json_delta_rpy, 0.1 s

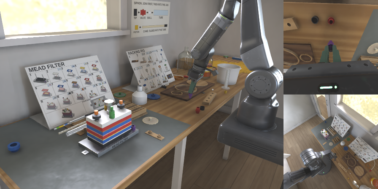R 406 -77 121, 22 -1 -97, -11 99 -4, 10. Base. Camera -84 972 522, 58 -73 -36, -78 -63 3

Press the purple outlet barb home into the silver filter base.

{"arm": {"position": {"x": 6.2, "y": 27.8, "z": 2.3}, "rotation": {"roll": -0.3, "pitch": 0.6, "yaw": 7.4}, "grip": 0.00}}
